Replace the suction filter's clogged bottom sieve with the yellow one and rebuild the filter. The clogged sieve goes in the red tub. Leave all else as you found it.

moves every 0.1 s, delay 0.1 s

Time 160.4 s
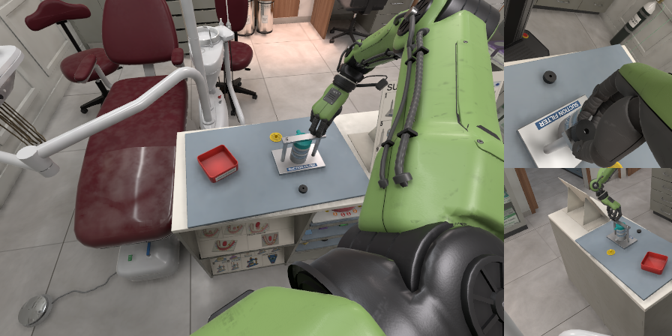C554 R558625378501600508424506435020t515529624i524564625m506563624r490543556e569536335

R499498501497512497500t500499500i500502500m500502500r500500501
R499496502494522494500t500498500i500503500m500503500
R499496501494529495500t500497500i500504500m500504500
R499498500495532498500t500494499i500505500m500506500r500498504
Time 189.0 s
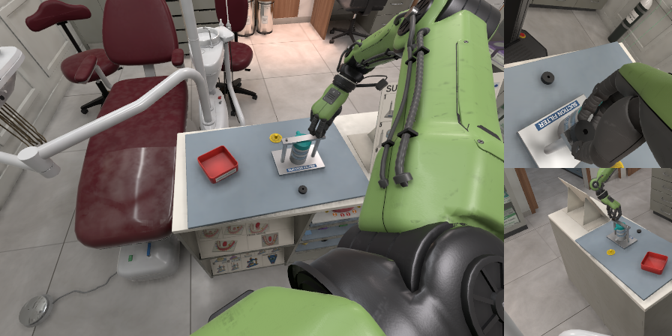C554 R558626378506600505417508444024t516527624i524567625m506565625r490543556e569535335

R499499501496532498500t500495500i500504500m500506500r500499504
R501500500496533500500r500499505
R501500501495533502500t499498500r500500507
R500500502493534503500r500499506
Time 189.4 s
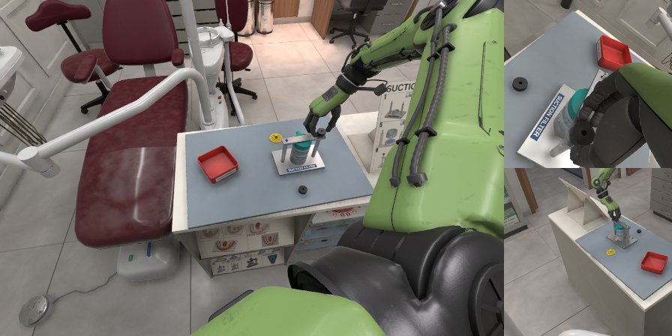C554 R558625378509599494402508483034t516523624i524571625m506571625r490541559e576534332

R500500502491535503500m501500500r500499505
R501501502490532503500
R502501501491526504500
R501500500495515503500
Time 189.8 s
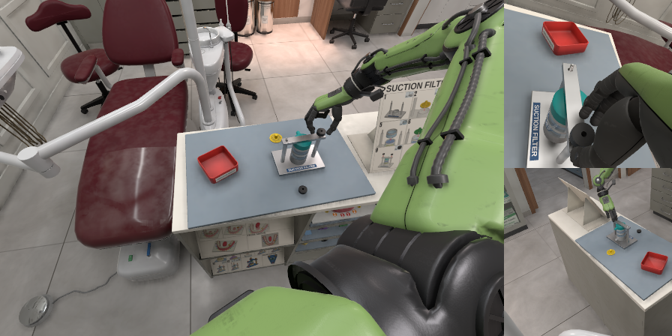C554 R557626379499598479405505532035t515522624i524572625m506572625r490540565e584535327

hold
R499500500
hold
Rt500504500i500497500m500496500
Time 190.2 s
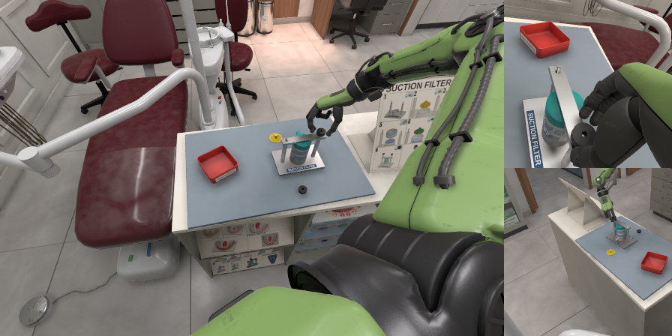C554 R557626379493597476410505544035t515522624i524572625m507572625r490540566e586536325

Rt500505500m500495500
Ri500497500
R500500500500499499500t500499500i500497500m500495500
Ri500497500
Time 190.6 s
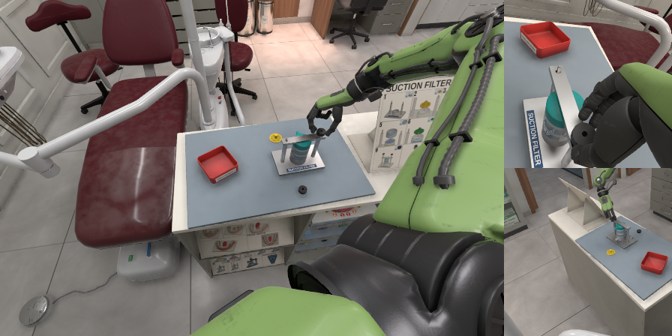C554 R557626379493597476410505544028t515525624i524568625m507567625r490540566e586536325

R499500500501499500500i500497500
R499499500501498500500t500501500i500501500m499500500
R500499499t501514497i499496499m499495498r500500499
R500500499501497499500t500504500i500498500m499500500r500500501
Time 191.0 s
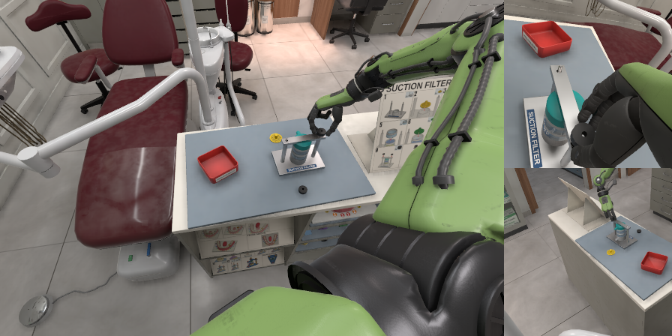C554 R557626379494597476409505542027t515523624i524566625m506564625r490540566e586536325

R499500499504488498500t501507499i500498500m500497499r501500500
R498499499507479497500t503524492i499491497m500489495r500500498
R498499498509472497500t505540481i497482493m500481490r500500497
R498499498509467497500t504540481i497482493m499482491r500500497
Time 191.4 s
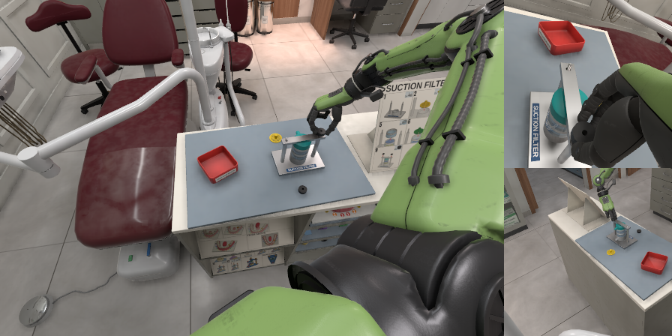C554 R558626379502599483402505521019t516529624i524564624m506561624r490540565e582534328

R498499497508465497500t503537483r500500497
R498499497506466498500t502533486i498484495m498484493r500500497
R499499499505466499500t501528489i499487496m501488495r500500497
R500500499504466501500t500522493i499491498m502492497r500500497
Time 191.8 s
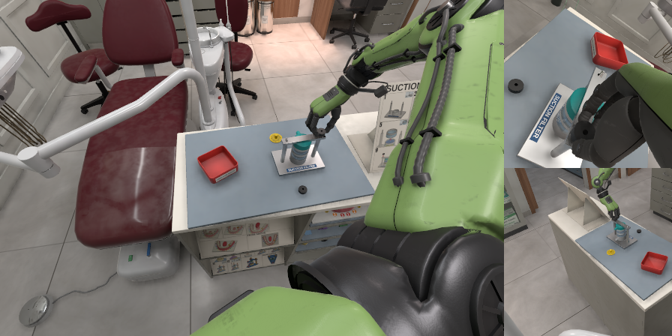C554 R558626378509600498405508471018t516529624i523564624m504560624r490540561e572534333

R501500499505470504500t499513496i499495499m501495498
R501500499506477506500t498507498i500498500m501497499r500501497
R501500500504487504500t498504499i500499500m500498499
R501500500502495501500t497503499i500499500m500498499r500501499
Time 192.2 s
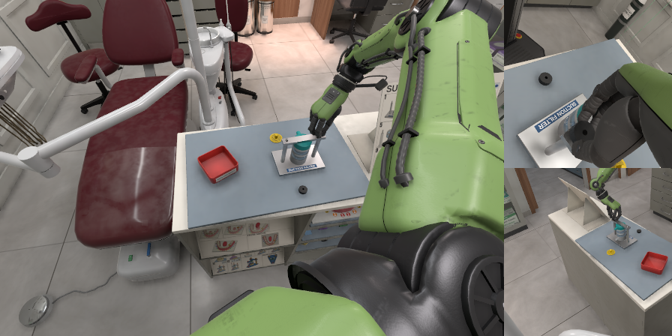C554 R558626378502600508423506436020t516528624i523564625m506562625r490541557e569536335

Rr500501501
Rt499507499i499496499m500495498
R500501501m500496498r500501500
Rt500502500i500499500m500499500r500500499
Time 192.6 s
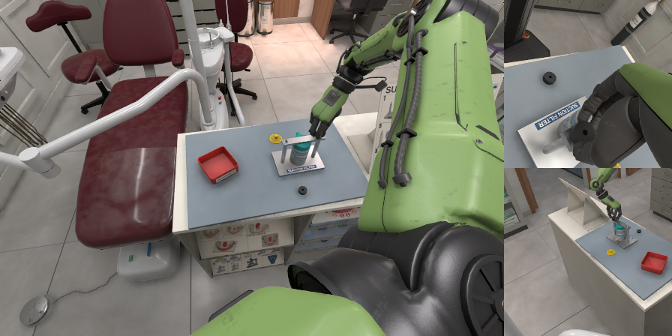C554 R558627378501600509425507434021t514528624i523565625m506562625r490542558e569536335

R500500501499502500500t500499500i500501500m500501500r500499499
R499500501496512497500t500497500i500503500m500503500
R499500502494523493500t500496500i500504500m500504500
R499499501495529494500t500495500i500505500m500504500
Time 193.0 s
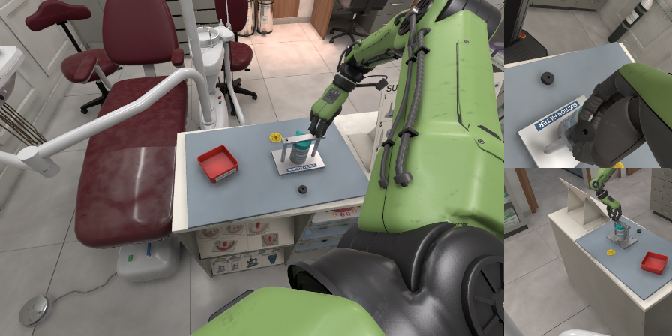C554 R558625378504600506420507440023t514527624i523566625m506564625r490541557e569535335

R499499500496532498500m500507500r500499504
R500500499496533501500t501498500r500499505
R501501501495534502500r500500507
R501500503493534503500r500500505
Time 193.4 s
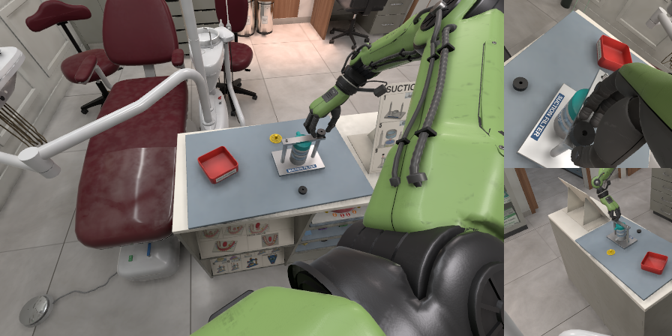C554 R558626378509599495402508483034t514522624i523571625m506571625r490540560e576534332

R500500503491534503500r500500504
R500500502490531504500
R501500501491526504500
R501501500495515502500
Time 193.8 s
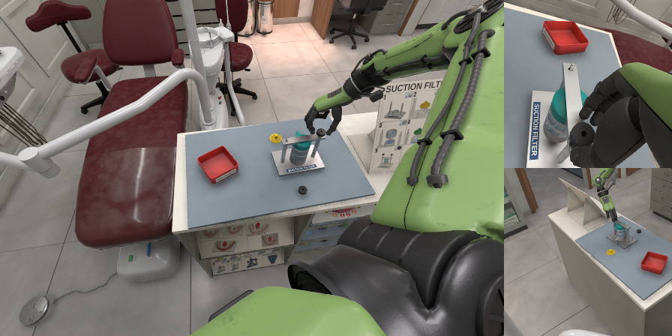C554 R557626379499598480405505532035t515522624i523571625m506572625r490540565e584535326

R500500500498505501500
hold
hold
hold
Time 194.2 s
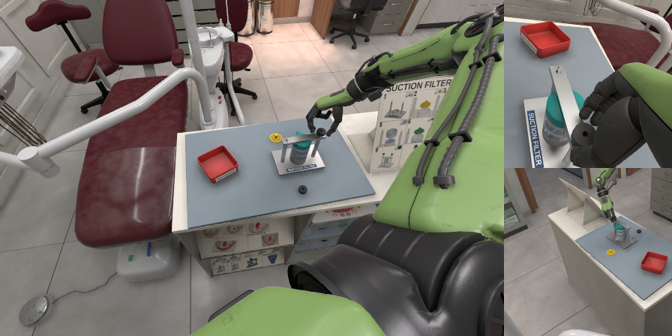C554 R557625379493597475410505544035t515522624i523571625m506572625r490540566e586536325

hold
Rt500505500i500496500m500495500
hold
R500500500501499499500t500505500i500496500m500495500
Rt500499500i500496500m500495500
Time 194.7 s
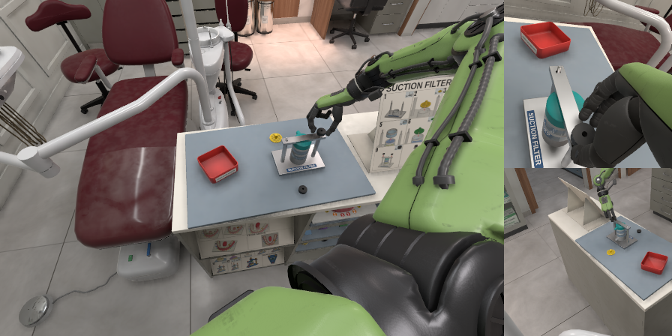C554 R557625379493597475410505544029t515524625i523568625m506569625r490540566e586536325

R499500500501499500500t500506499i500498500m500498499
R499500500501499500500t501522493i499492497m500492496r500500498
R500500499500498499500t504538484i498485494m499485492r500500497
R499499499501496499500t505544478i498482492m499483491r500500497
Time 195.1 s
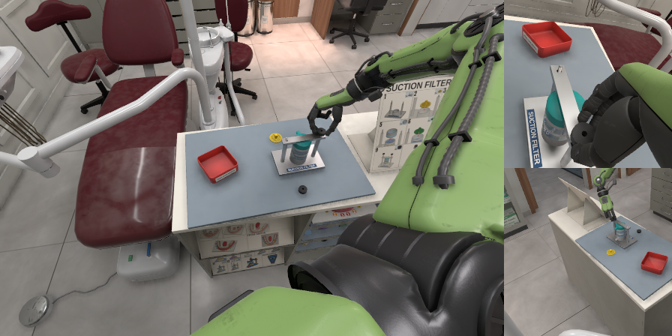C554 R558626379494597476409505542020t516528624i523563624m506563624r490540565e585536326

R497499500504489498500i498482493m499482492r500500497
R497498500508480497500t504542479i497481493m500481492r500500497
R497498499509471497500t503539481i497483494m501483493
R497499498509466496500t501534485i498485495m501486494r500500497
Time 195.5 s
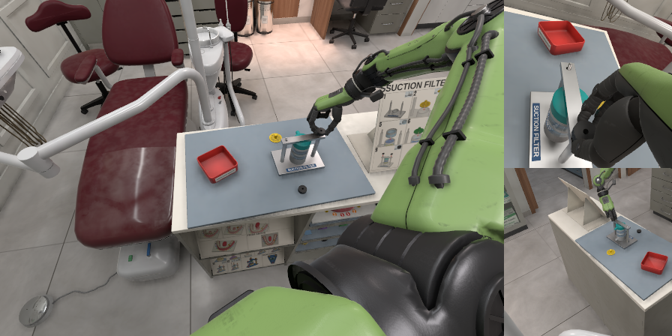C554 R558626379501599484402505521018t517530624i523563624m505562624r490540561e582534328

R498499499508465497500t500528489i499489497m500489495
R498499499506466498500t499520493i499493498m500493497r500501497
R499499499505466499500t498514496i499496499m500496498
R499500499504466501500t498510498i499498500m500497499r500501498
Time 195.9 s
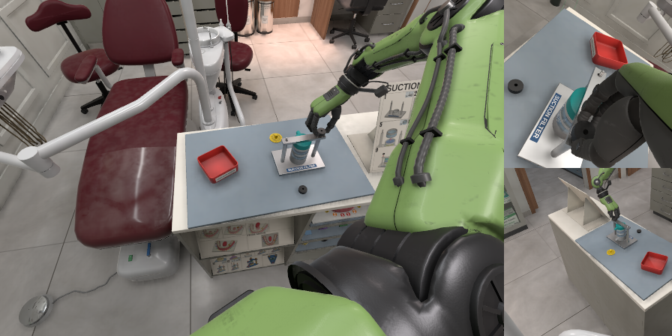C554 R558625378509600497405508471019t517529624i524563624m506563624r490541558e572534333

R500500499505469504500t498507498i500499500m500498499r500501499
R501500500506475506500t498510497i499497499m500496498r500501499
R500500500505486505500t499513496i499495498m500494497r500501499
Rt499517495i499492498m500491497
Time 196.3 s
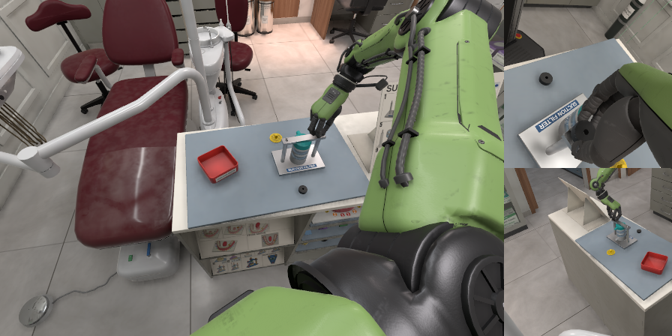C554 R558626378502600508423506436021t516529624i524564625m506564625r490542556e569536335

Rt500525491i498488497m500488495
Rt501529489i498486496m499486494
Rt500522492i499490497m499490495
Rt500508498i500497499m500497499
R499500501500502499500t500499500i500501500m501501500
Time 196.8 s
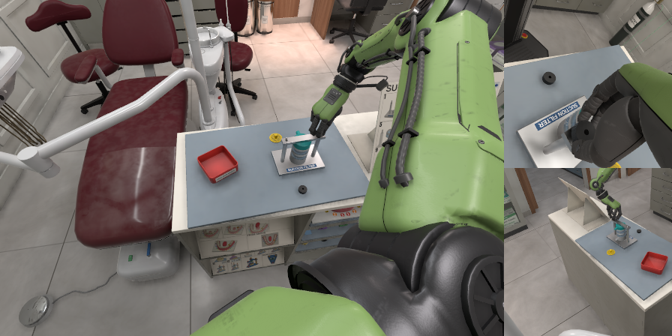C554 R558626378501600508424506435019t516529624i524563625m506563624r490543555e569536335

R498499501497512495500t500497500i500503500m501503500
R498499502494522493500t500497500i500504500m500504500
R499499501495529494500t500496500i500504500m500504500
R499500501496532498500t499496500i500506500m500505500r500498505
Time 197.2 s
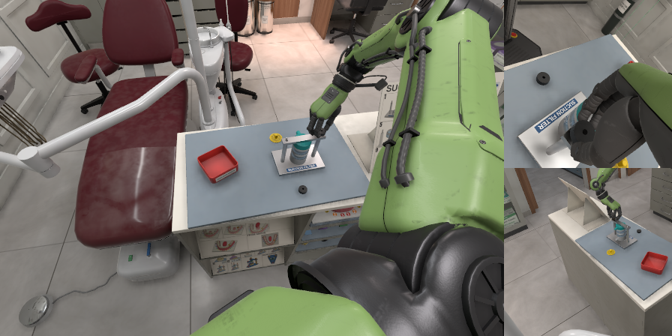C554 R558625379508600503415508449025t516526624i524566625m507566625r490543555e569535335

R500500500496533501500i500504500r500498507
R501500501495533502500r500498508
R501499502493534502500r500499506
R501500501491535503500
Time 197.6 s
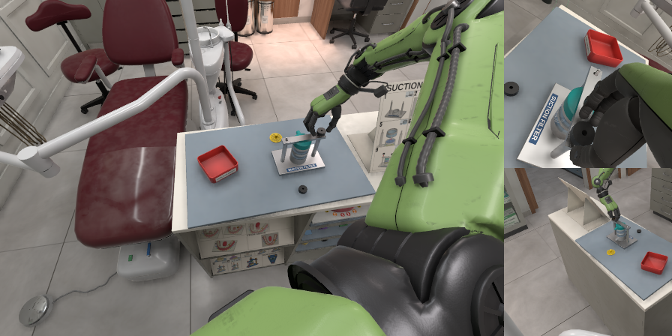C554 R557625379507599492400507495034t516522624i524572625m507571625r490540562e578534330

R501500501490532503500i500500501m500501501r500500502
R501501501491526504500
R500501501495515503500
R500500501
